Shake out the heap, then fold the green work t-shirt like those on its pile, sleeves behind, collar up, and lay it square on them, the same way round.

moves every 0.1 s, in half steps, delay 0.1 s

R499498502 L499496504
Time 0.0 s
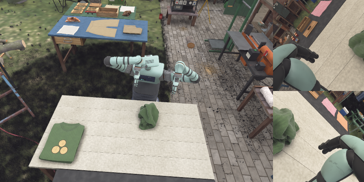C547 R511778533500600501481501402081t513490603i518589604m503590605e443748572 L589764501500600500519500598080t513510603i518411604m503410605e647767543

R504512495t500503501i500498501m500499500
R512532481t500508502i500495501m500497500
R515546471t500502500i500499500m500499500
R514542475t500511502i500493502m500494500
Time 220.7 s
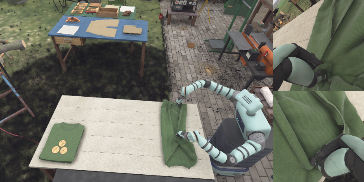C547 R625837517547588498412547504000t511547598i518542603m507550607e688795556 L605832422499600500571500430000t513462603i519452605m504456604e680806367

hold
R504496501 L509494499
R506494502499500502500 L515488501500502500500
R507490503 L519484501500504500500
R509490504501500503500 L525482503500504500500
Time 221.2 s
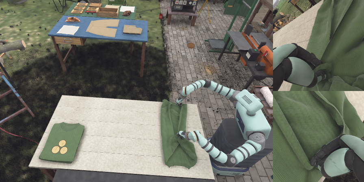C547 R625837517546589497412546504000t511547598i518542603m507550607e689795557 L606831423500600500570500429000t513462603i519452605m504456604e681806366

R509490504500500504500 L528480504500504500500
R509490504500500504500 L531480503501506498500
R511488504500500504500 L535480505501506498500
R514486503500500504500 L538480506500506500500
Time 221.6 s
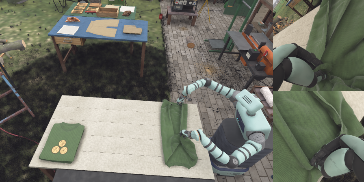C547 R627835517544590498410544504000t511547598i518542603m507550607e690794559 L612827424500600500567500426000t513462603i519452605m504456604e682804363

R515488501500500504500 L541482505500508500500
R515488501500500506500 L543486505501508498500
R516486502500500506500 L545492506501508498500
R518486503502500507500 L548494508500510500500
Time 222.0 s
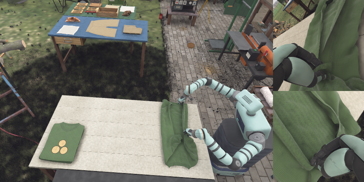C547 R629833518540592498408540504000t511547598i518542603m507550607e692793562 L620824425500600500563500423000t513462603i519452605m504456604e685803359

R520486503502500507500 L548494508500510500500
R521486501500500506500 L548494508501508498500
R521486501499500508500 L547494507501508498500
R521488501499500508500 L545494506500508500500
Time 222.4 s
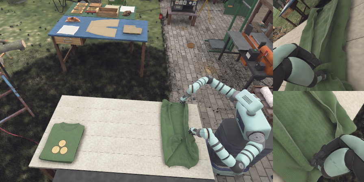C547 R633831518535594498406535504000t511547598i518541603m507551607e696792566 L631824427500600500558500419000t513462603i519452605m504456604e688802355

R518492503500500506500 L543496505500508500500
R516492502500500504500 L539500504501508498500
R515494501500500504500 L533506504501508498500
R512494502 L529510502500506500500
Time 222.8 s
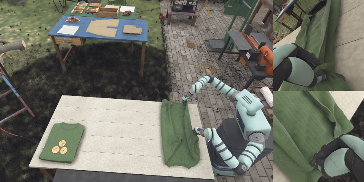C547 R636830518530595498405531504000t511547598i518541603m507551607e699791570 L638824428500600500554500416000t513462603i519452605m504456604e691802351

R510496502501500503500 L525514501500504500500
R508496501 L523516502500504500500
R507496503499500502500 L518514503500504500500
R506496502 L515510501
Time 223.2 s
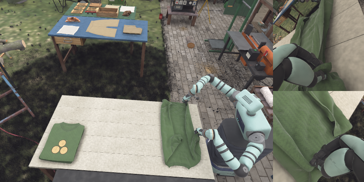C547 R638829519528596499404528505000t511547598i518541603m507551607e700790571 L644828428500600500550500413000t513462603i519452605m504456604e693803349

R504496501 L508504501501502498500
Lt506466477
hold
hold
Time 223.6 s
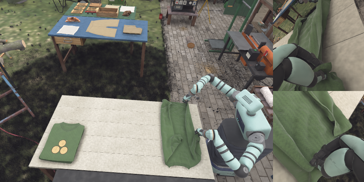C547 R638829519528596498404528505000t511547598i518541603m507551607e701790572 L645829428501600501549500413000t513462603i519452605m504456605e694804348

hold
R511498500500500504500 L509498499499502502500
R520498499502500507500 L517500500499504502500
R527498497501500509500 L523502500500506500500
R531500497501500509500 L526504499500508500500
